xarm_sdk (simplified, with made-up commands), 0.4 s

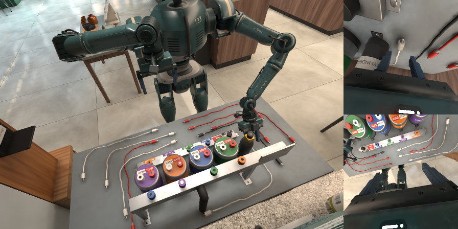R 367 -196 443, 0 0 -100, 0 -100 0, 110. L 526 205 48, 56 0 -83, -1 100 -1, 48. Base. Camera 870 -259 868, -63 11 -76, 30 95 -10
right.set_servo_cartesian([367.2, -196.2, 443.3, -180.0, 0.0, 0.0])
right.set_gripper_position(850)
left.set_servo_cartesian([526.1, 205.5, 48.1, -179.5, 34.3, -178.9])
left.set_gripper_position(373)
base.move(0.0, 0.0, 0.0)

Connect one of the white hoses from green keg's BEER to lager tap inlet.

right.set_servo_cartesian([367.3, -196.1, 443.4, -180.0, 0.0, 0.0])
left.set_servo_cartesian([524.3, 203.9, 43.9, -179.4, 34.7, -178.7])
left.set_gripper_position(314)
base.move(-0.1, -0.1, 0.0)
